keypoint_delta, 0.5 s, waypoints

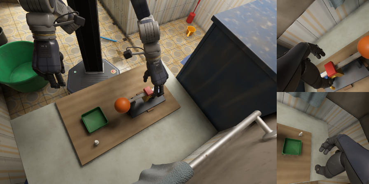R -201 489 291, 0 100 0, 12 0 -99, 38, tips 15 21 124, 24 73 125, 6 73 125, -10 40 66, -21 39 60. L 142 580 328, 0 100 0, -52 0 85, 66, tips 15 -6 124, 24 -87 126, 6 -88 125, -10 -41 67, -21 -39 60. Base. Camera 783, 13 88 45, 99 -15 0

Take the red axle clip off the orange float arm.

R500500500t500500500i500500500m500500500r500501500l500500500 L500513499505499493494501511t500494500i500504500m500505500r500500500l500500500 B500500500
